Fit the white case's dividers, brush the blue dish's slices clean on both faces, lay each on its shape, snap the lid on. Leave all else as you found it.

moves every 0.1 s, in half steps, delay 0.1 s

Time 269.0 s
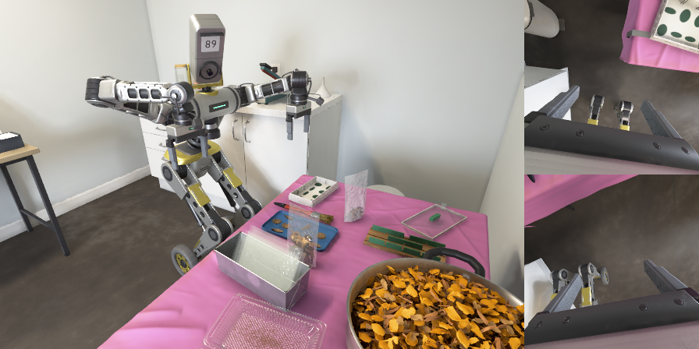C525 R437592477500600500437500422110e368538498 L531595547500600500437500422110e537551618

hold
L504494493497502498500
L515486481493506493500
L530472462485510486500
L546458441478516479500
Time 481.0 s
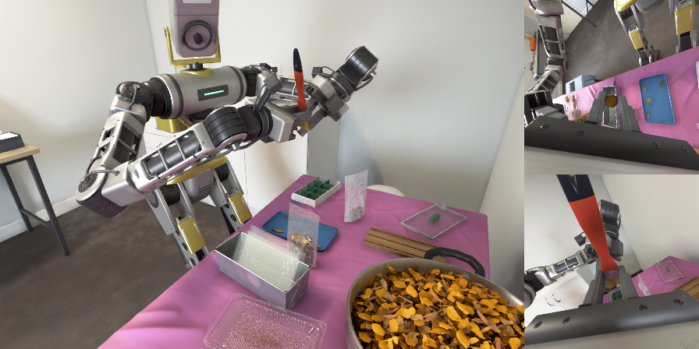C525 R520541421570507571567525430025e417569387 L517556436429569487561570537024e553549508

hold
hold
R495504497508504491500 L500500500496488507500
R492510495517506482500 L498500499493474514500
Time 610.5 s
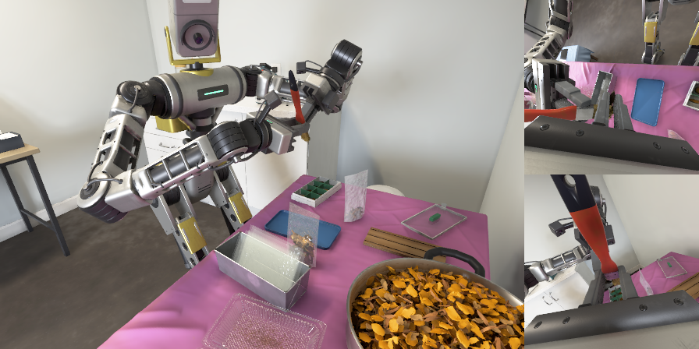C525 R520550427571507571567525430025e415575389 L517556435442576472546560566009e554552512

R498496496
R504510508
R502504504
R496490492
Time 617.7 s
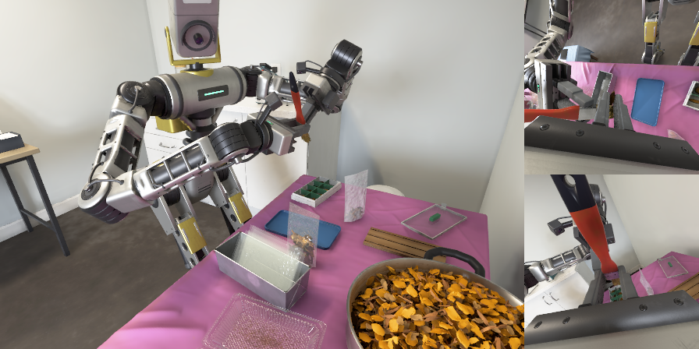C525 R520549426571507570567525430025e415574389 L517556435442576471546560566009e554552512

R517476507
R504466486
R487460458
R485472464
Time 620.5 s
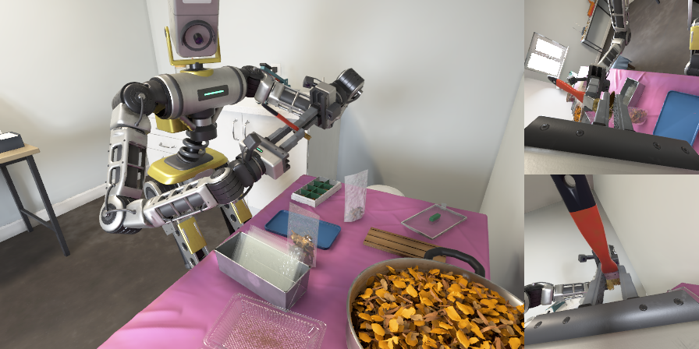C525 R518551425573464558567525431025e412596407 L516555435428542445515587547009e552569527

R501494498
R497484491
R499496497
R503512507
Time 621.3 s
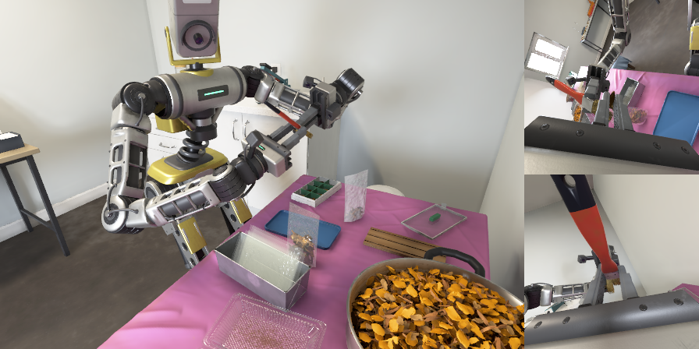C525 R518549424573464558567525430025e412596407 L516555435428542445515587547009e552569527

R501504503
R497488493e497492491
R499496497e497494493
R503512507e498504506
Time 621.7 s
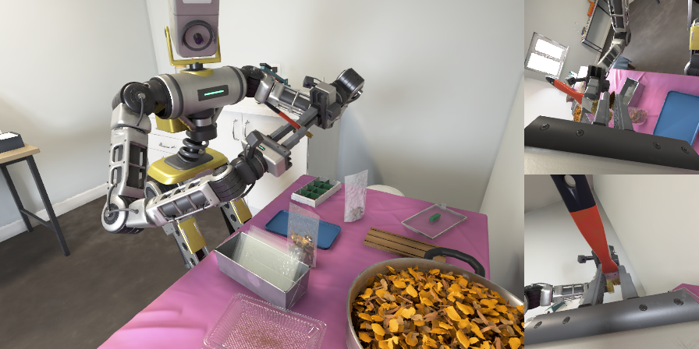C525 R518549424573464558567525430025e412596406 L516555435428542445515587547009e552569527

R501504503e499502502
R497488493
R499496497
R503512507
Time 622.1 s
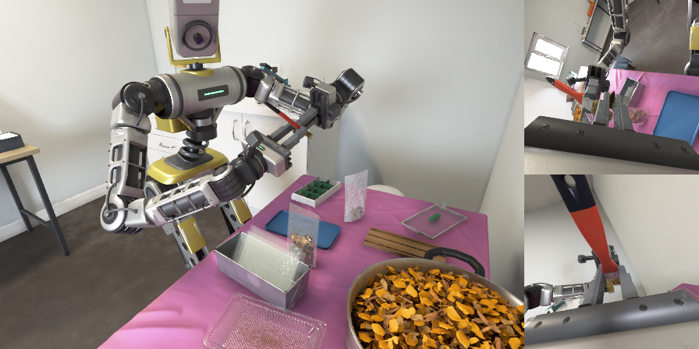C525 R518549424573464558567525430025e412596406 L516555435428542445515587547009e552569527

R501504503
R497488493
R499496497
R503512507
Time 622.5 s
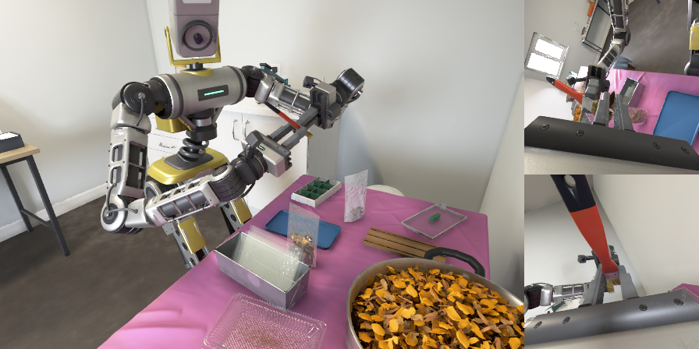C525 R518549424573464558567525430025e412596406 L516555435428542445515587547009e552569527

R501502503
R497488493
R499496497
R503512507
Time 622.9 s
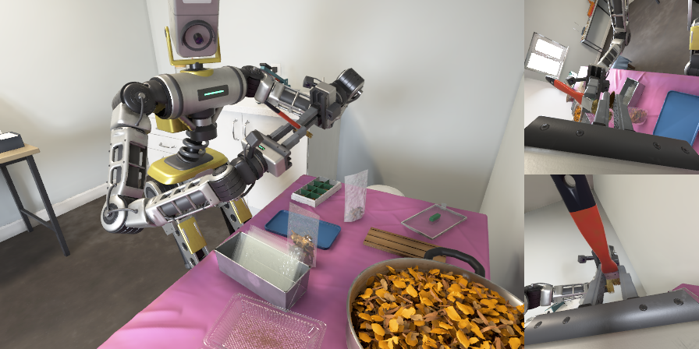C525 R518549424573464558567525430025e412596407 L516555435428542445515587547009e552569527

R501504503
R497488493
R499496497
R504512508
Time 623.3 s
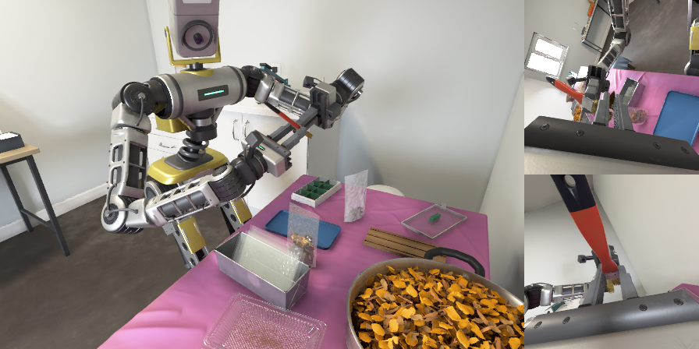C525 R518549424573464558567525430025e412596407 L516555435428542445515587547009e552569527

R501504503
R497488493
R499496497
R503512507e498502503
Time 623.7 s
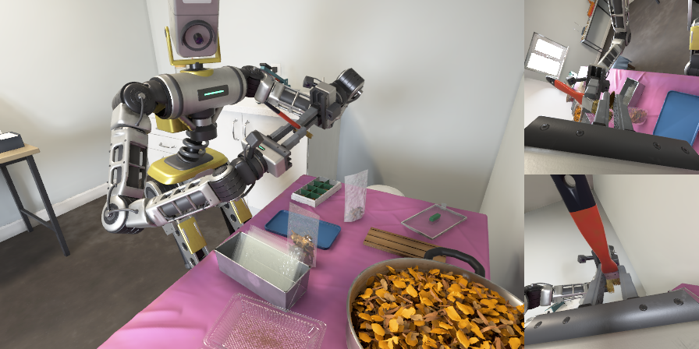C525 R518549424573464558567525430025e412596407 L516555435428542445515587547009e552569527

R501504503e497500498
R497488493e498494492
R499496497e499498497
R503510507e500506507
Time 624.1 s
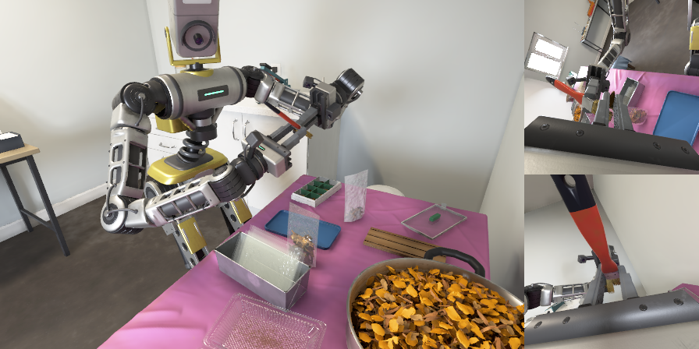C525 R518549424573464558567525430025e412596406 L516555435428542445515587547009e552569527

R501502503e499502504
R497488493e499494494
R499498497e499498497
R503512507e500506507
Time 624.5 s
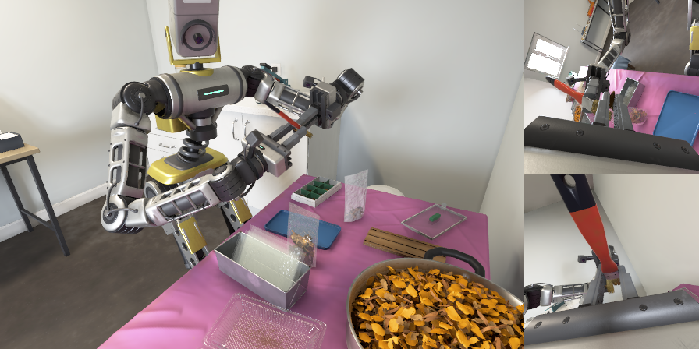C525 R518549424573464558567525430025e412596406 L516555435428542445515587547009e552569527

R501502503e499502502
R497488493e498494492
R499498497
R503512507
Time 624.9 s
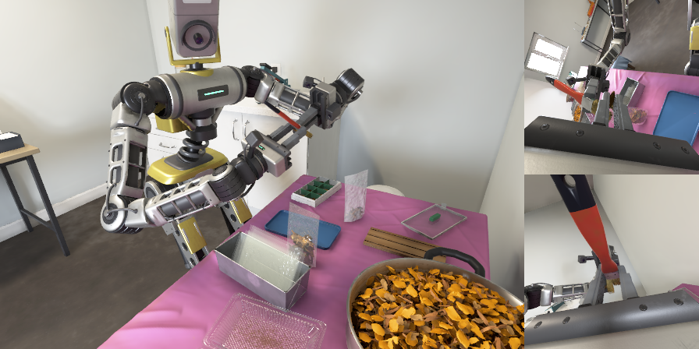C525 R518549424573464558567525430025e412596406 L516555435428542445515587547009e552569527

R501502503
R497488493
R499496497
R504512508
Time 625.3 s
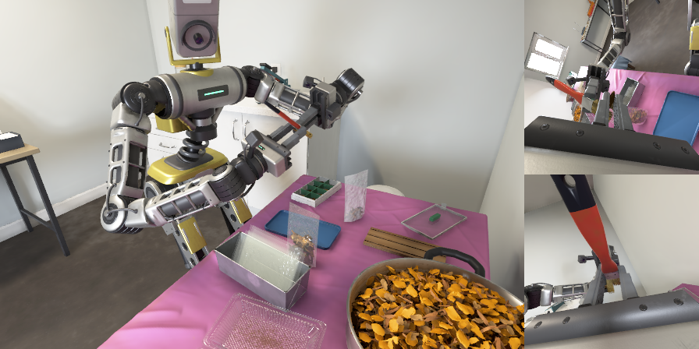C525 R518549424573464558567525430025e412596406 L516555435428542445515587547009e552569527

R502504504
R497488493
R498496496
R503512507
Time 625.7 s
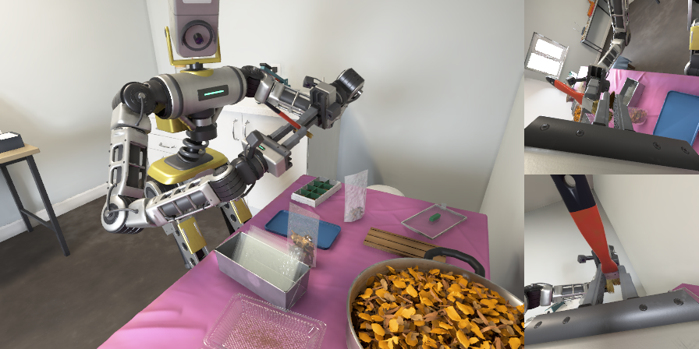C525 R518549424573464558567525430025e412596407 L516555435428542445515587547009e552569527

R501504503
R497488493
R499496497
R503512507
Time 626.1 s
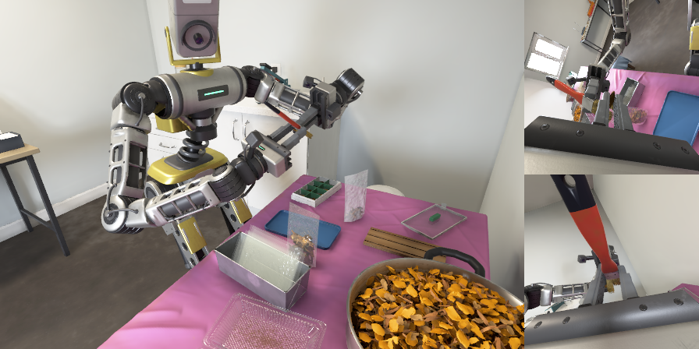C525 R518549424573464558567525430025e412596407 L516555435428542445515587547009e552569527

R501504503
R496488492
R485496486e486494493
R479512484e477500499
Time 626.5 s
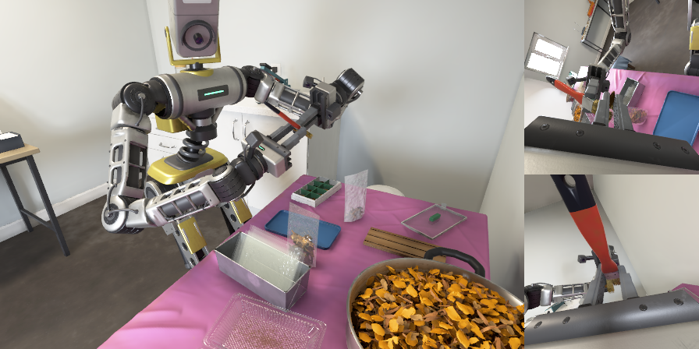C525 R517549424573464558567525430025e411596406 L516555435428542445515587547009e552569527

R483490472e488490490
R492458461e502478475
R497464472500500500500e504480479
hold
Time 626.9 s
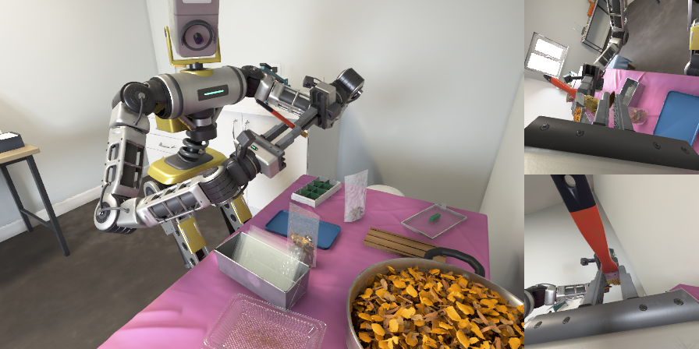C525 R514545417573464558567525430025e410593403 L516555435428542445515587547009e552569527

hold
hold
hold
hold
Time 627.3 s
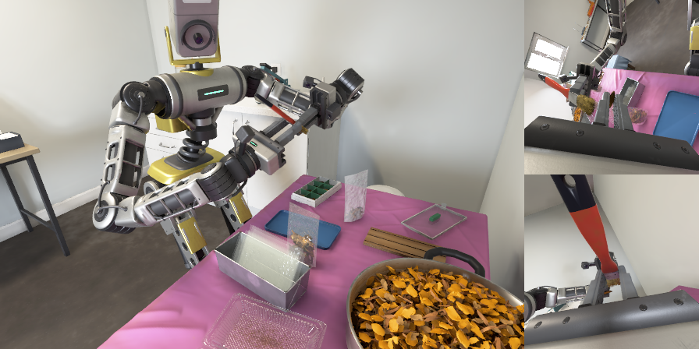C525 R514545417573464558567525430025e410593403 L516555435428542445515587547009e552569527

hold
hold
hold
hold
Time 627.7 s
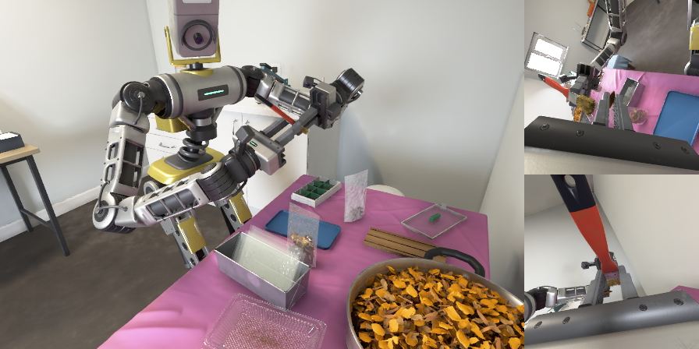C525 R514545417573464558567525430025e410593403 L516555435428542445515587547009e552569527

R497488493 L506510509507498500500
R494474487498500503500 L515520522517494499500
R488464482486496515500 L524536540530488498500
R476458482474490526500 L535552556541482496500
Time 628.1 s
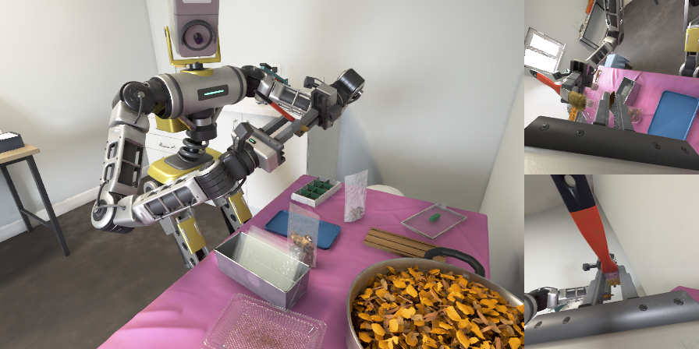C525 R513541415574467559567526430025e409587398 L519558439430547447514582555009e553568532

R465456480466486533500 L543562566549476494500
R460460481465486535500 L545564570552472493500
R467470485475492527500 L547566571550468492500
R479482491485496516500 L547568571549466491500e503474562
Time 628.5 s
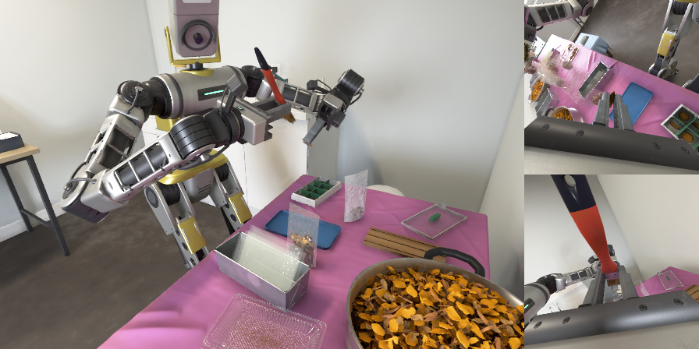C525 R506532411572500570567525430025e405568386 L528572453442568456503556583009e555564545

R491492496493496507500 L545568570547464490500
L545566570544462488500
R500500500500500500500 L545566570542460487500
L547566571540458486500
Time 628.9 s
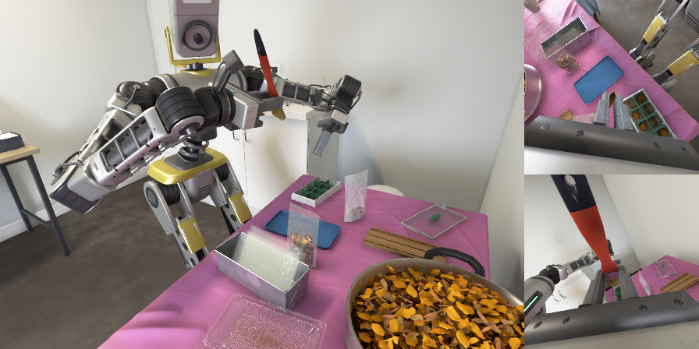C525 R504531410570507571567525430025e406565385 L538587469459586468480525595009e554559557

L548568570537458484500
L544568567536456481500
L543570566533454479500
L542572563530454476500
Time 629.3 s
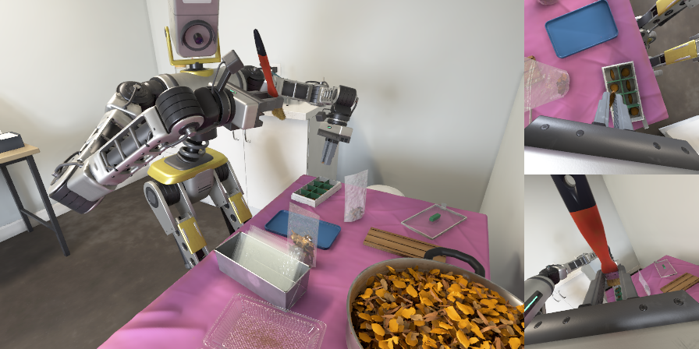C525 R504531410570508571567525430025e406565385 L548602484479596484450504587009e552558565

L538572556527456477500
L531568544521460478500
L519556526513474484500
L508538510507490493500
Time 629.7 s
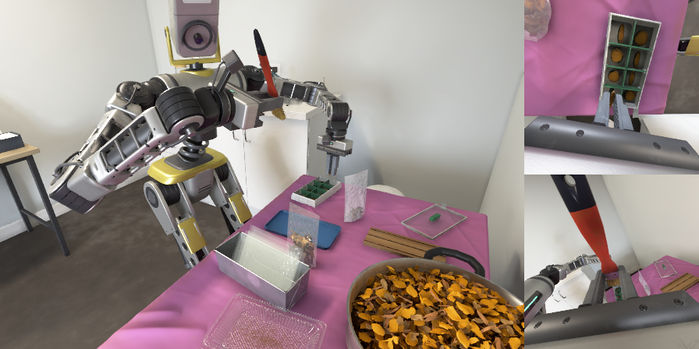C525 R504531410570507571567525430025e406565385 L556618496498600498426500567009e550559568

L502518501
L500506500500500500500
L498500499
hold
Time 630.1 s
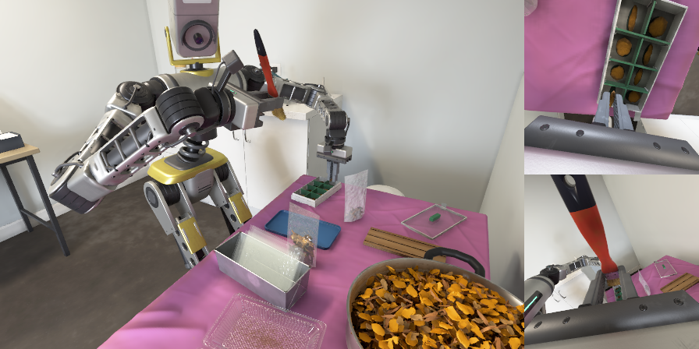C525 R504531410570507571567525430025e406565385 L556621496500600500424500565009e550560568

hold
hold
L499508502
L497518501500502500500
L497524501
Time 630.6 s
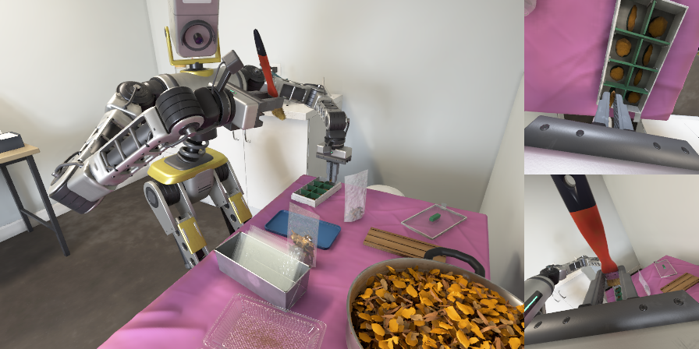C525 R504531410570507571567525430025e406565385 L556623496500600500425500566009e549561568

L500526500
L500524500
L500520500
hold
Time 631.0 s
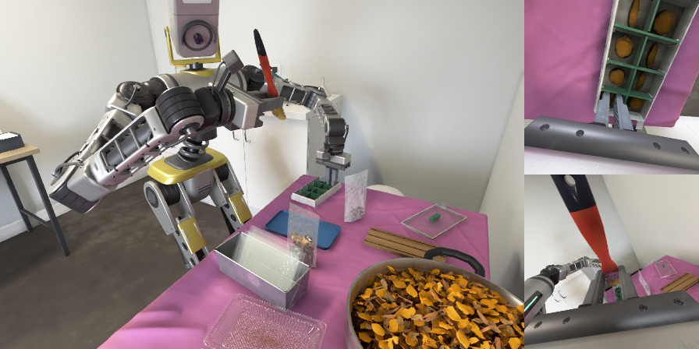C525 R504531410570507571567525430025e406565385 L556628496500600500425500566009e549563567

L500504500
hold
hold
L500500500500500500507
hold
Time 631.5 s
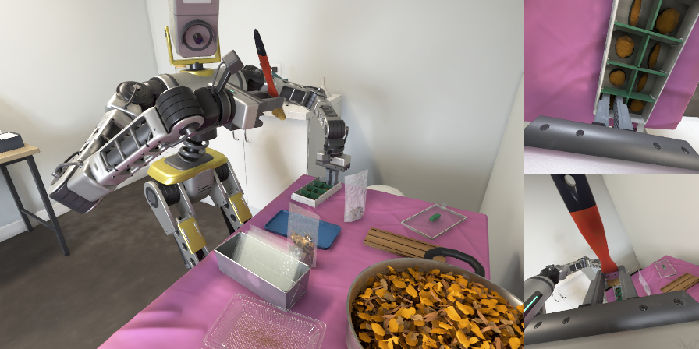C525 R504531410570507571567525430025e406565385 L556629496500600500425500566016e549563567

hold
hold
hold
hold
R506512509488502497500 L500484500
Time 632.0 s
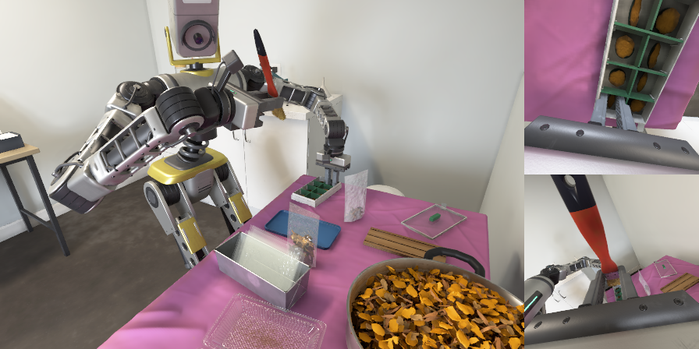C525 R504531410570507571567525430025e406565385 L556629496500600500425500566016e549563567

R514530519474504492500e496496499 L503468499500498500500
R525552531454506486500e496498499 L510452492497492498500
R533574541436506482500e504502501 L523444479492482495500
R538586549424502481500e510502499 L545446460487470494500
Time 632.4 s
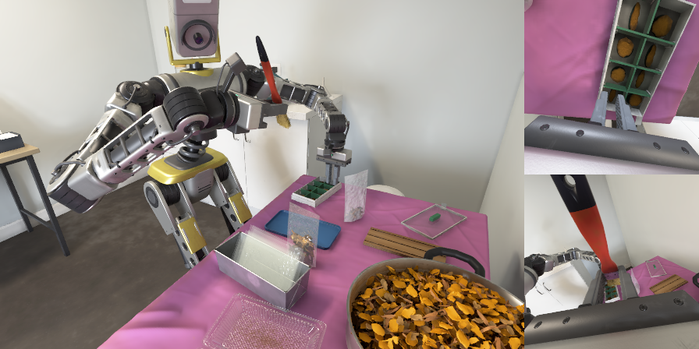C525 R508539415574520564566500425025e406565385 L557621495501600498422502563016e550560567

R539590550418498482500e518498498 L566454443483460493538
R539590550416494486500 L574462434480458494500
R538592549417490488500 L577468433480458494500
R539592547416486493500 L578470432477458495500e514502454
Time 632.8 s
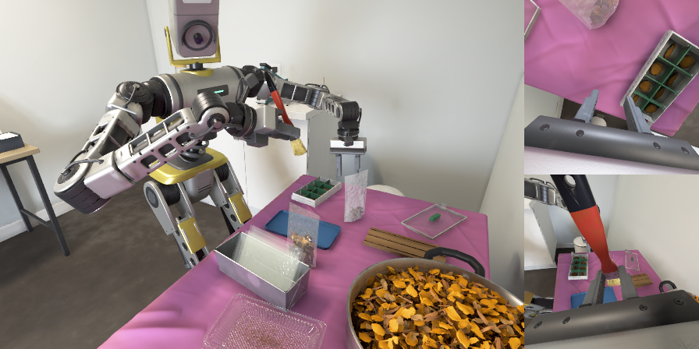C525 R516559426576545546565449443025e413565385 L572611482508599486408513536054e553561559

R537592546417482498500 L579472430476456496500
R535590545420478502500 L581476431477458499500
R535590545420474505500 L581478431477460499500
R534590544421470511500 L579478430474460500500
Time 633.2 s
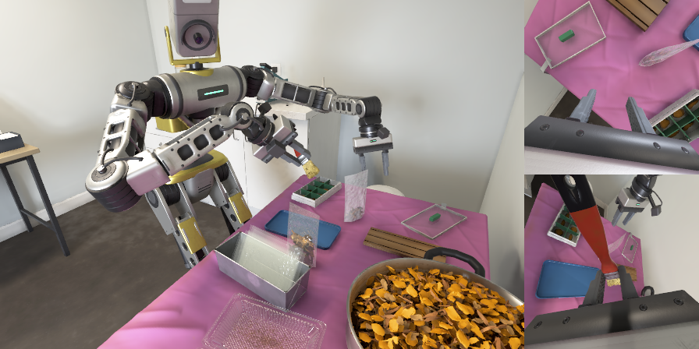C525 R525580437571567523569428495025e431565388 L589605467516595474402517502054e555562547

R532590542422468516500 L580478428473458501500
R530590541426464521500 L582480429473460501500
R530592541430462526500 L582480429472462503500
R527592539433462530500 L577480433472462506500
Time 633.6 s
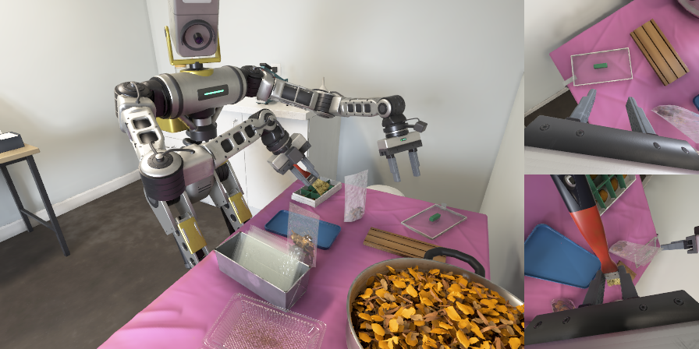C525 R532600446558581496571451551025e454563398 L607600452524589461406512469054e555562531

R522590536439462532500 L572482437475466505500
R514576526453468529500 L555488452479476503500
R507560514469476522500 L534492470487484501500
R503548507485488512500 L518496488493492500500
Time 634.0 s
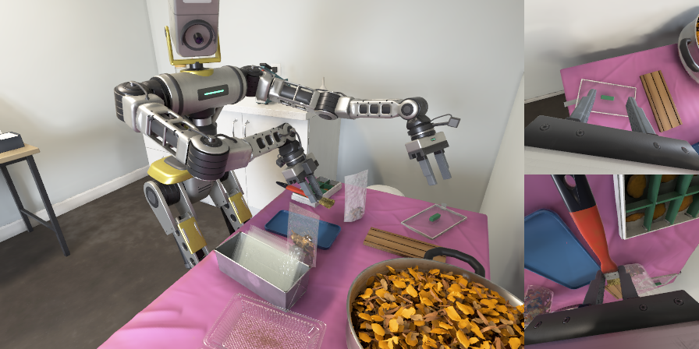C525 R536618453543586473559495580025e468561413 L621597440530583452415501448054e554558516

R501542503 L506498494
R499536502500500500500
R500530500
R500518500
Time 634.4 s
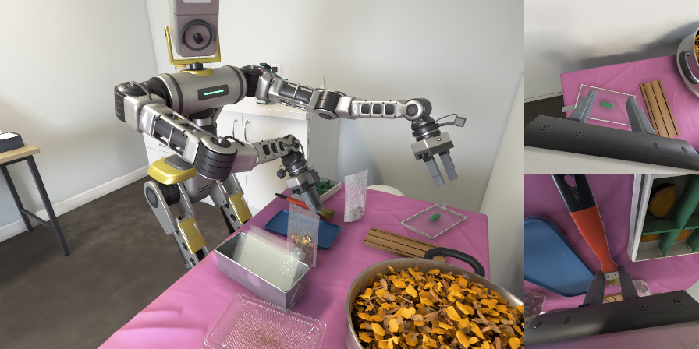C525 R536627453541586471557500582025e469565415 L622597438531582451416500446054e554558516

hold
hold
hold
hold
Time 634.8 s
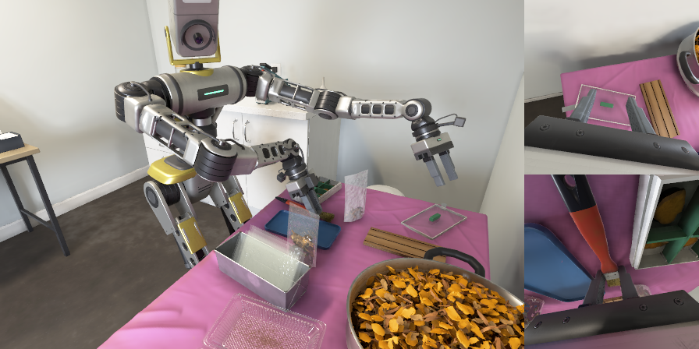C525 R536629453541586471557500582025e469565415 L622597439531582451416500446054e554558516

R500500500500500500510
hold
hold
hold
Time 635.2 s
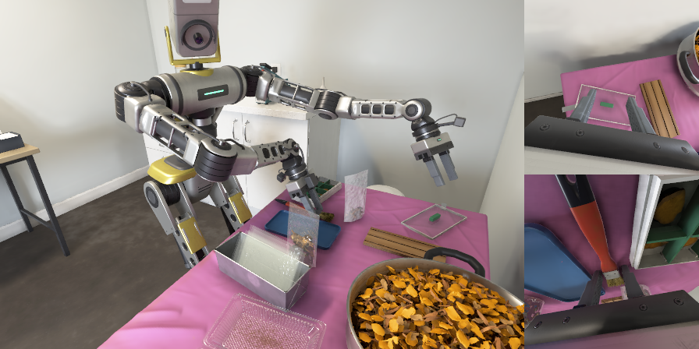C525 R536629453541586471557500582035e468565415 L622597439531582451416500446054e554558516

hold
hold
R500496500
R500484500
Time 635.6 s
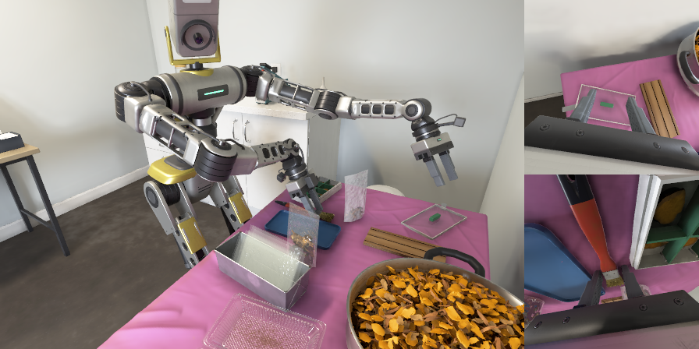C525 R536629453541586471557500582035e469565415 L622597439531582451416500446054e554558516

R500470500
R500452500
R498438499
R492420497
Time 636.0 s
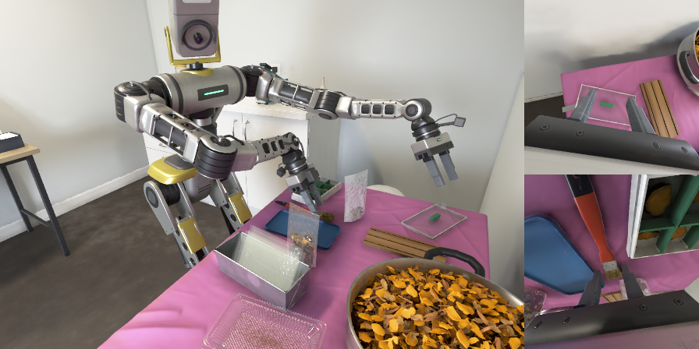C525 R536620453542586471557500582035e469560413 L622597439531582451416500446054e554558516

R483406493
R458412487
R434426481
R420438476
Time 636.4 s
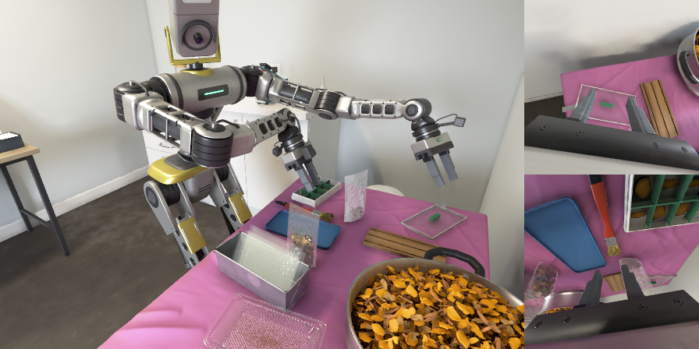C525 R529602451542586471557500582035e466552406 L622597439531582451416500446054e554558516

R412448473
R409452474
R409454474e453456455
R410456472e449440457
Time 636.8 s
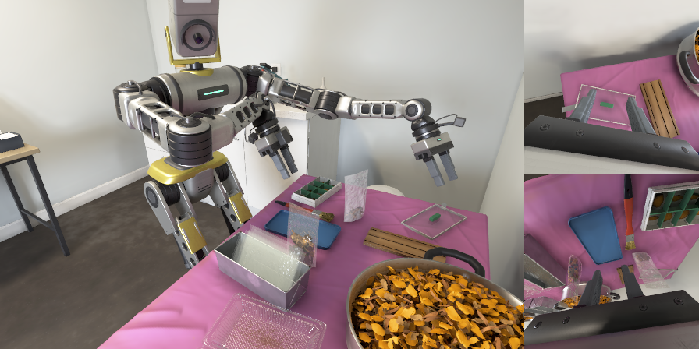C525 R510589446542586472556500583035e456545395 L622597439531582451416500446054e554558516

R415458476e446430462 Le501498498
R436468482e457446474
R457480489
R480490494
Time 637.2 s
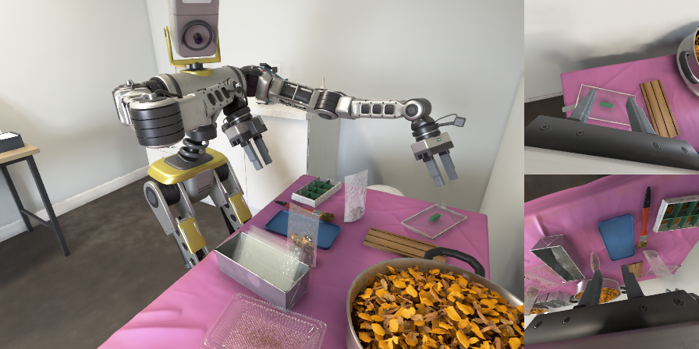C525 R494581441542586471557500582035e446534389 L622597438531582451416500446054e554558516

hold
hold
hold
R500502500
R500510500e500508500 L500510500e502504501
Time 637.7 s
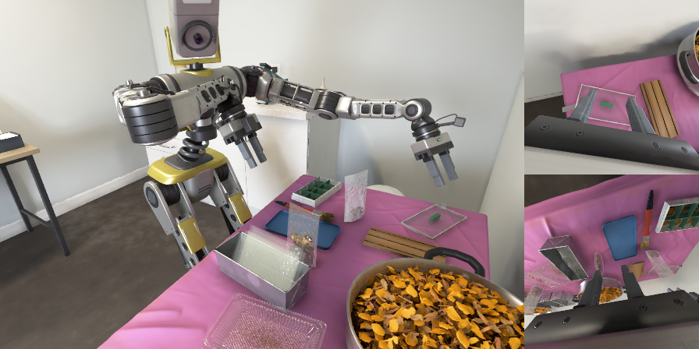C525 R493580441541586471557500582035e446534389 L622597439531582451416500446054e554558516

R500524500e500524500 L500524500e502518501
R500540500e500536500 L502538501e500534500
R500550500e500544500 L500550500e500542500
R500544500e500542500 L500546500e500542500
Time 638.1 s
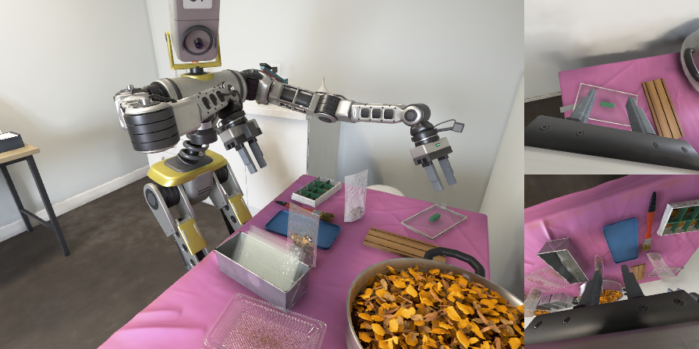C525 R493587441541586471557500582035e446541389 L622603439531582451416500446054e554565516

R500540500e500540500 L500540500e500540500
R500536500e500538500 L500536500e500538500
R500536500e500538500 L500536500e500538500
R500536500e500538500 L500536500e500538500
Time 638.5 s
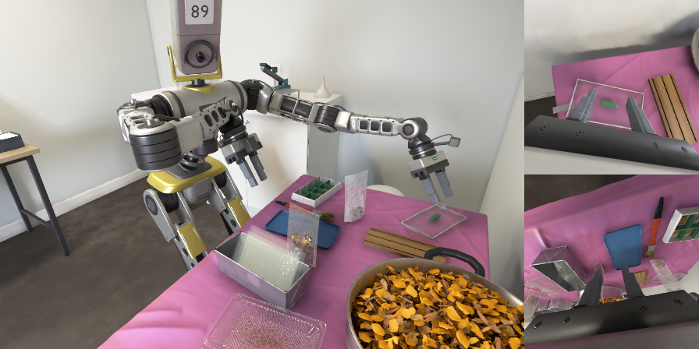C525 R493596441541586471557500582035e446550389 L622613439531582451416500446054e554573516

R500536500e500536500 L498536499e500538500
R500528500e498530499 L500528500e502534501
Re498518499 L500514500e502522501
R500502500
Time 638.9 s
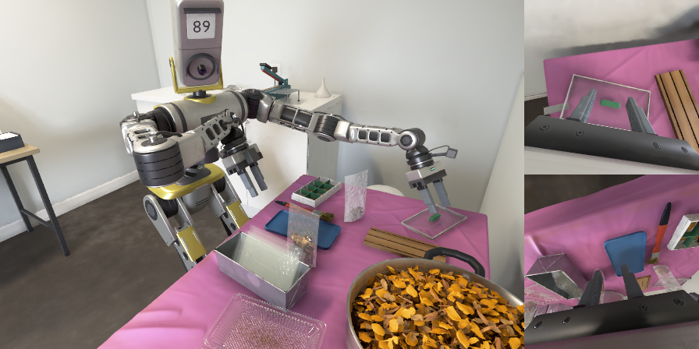C525 R493603441541586471557500582035e446556389 L622620439531582451416500446054e554580516

hold
hold
hold
L497514501502500501500
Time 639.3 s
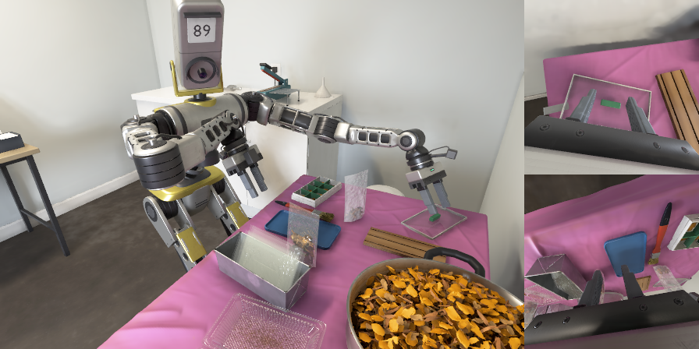C525 R493603441541586471557500582035e446556389 L622619439531582451416500446054e554580516

L494526501
L497532501
L500528500
L500516500
